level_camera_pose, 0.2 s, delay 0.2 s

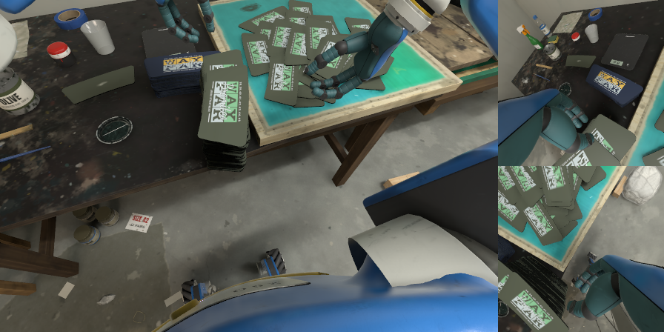R 120 285 354, -90 42 -10, 42 91 5, 27, tips 15 26 125, 21 68 125, 4 68 125. L -97 269 483, 43 90 2, 90 -43 -3, 22, tips 15 -28 124, 21 -65 126, 4 -65 125. Base. Head -19 59. Camera 521, 0 86 51, 100 0 0
R530571339410542490542591505027t500500500i500500500m500500500 L476567371543590502590457497022t500500500i500500500m500500500 B500500500 E500500

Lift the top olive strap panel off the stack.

Rm500500501 L488576374546589504588454506022
